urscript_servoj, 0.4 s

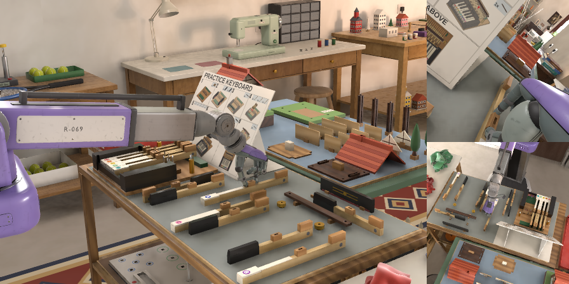R joints -8 79 159 -2 -42 3, 783 108 48, 0 -1 -100, 100 9 0, 7, tips 15 28 121, 16 65 122, 6 35 83, -8 30 75, -17 31 67. Torso joints 687. Base. Camera -21 -1326 714, 41 86 -31, 90 -44 -4
servoj([-0.1321, 1.3848, 0.159, -0.0393, -0.7382, 0.0564])
rq_move(237)
set_thumb([0.015, 0.028, 0.121])
set_index([0.016, 0.065, 0.122])
set_middle([0.006, 0.035, 0.083])
set_ring([-0.008, 0.030, 0.075])
set_little([-0.017, 0.031, 0.067])
set_torso([0.687])
set_base([0.000, 0.000, 0.0000])

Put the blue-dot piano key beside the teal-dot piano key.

servoj([-0.1325, 1.4217, 0.155, -0.0381, -0.7752, 0.0548])
rq_move(255)
set_thumb([0.016, 0.039, 0.118])
set_index([0.017, 0.055, 0.120])
set_middle([0.007, 0.033, 0.077])
set_ring([-0.008, 0.029, 0.069])
set_little([-0.016, 0.030, 0.060])
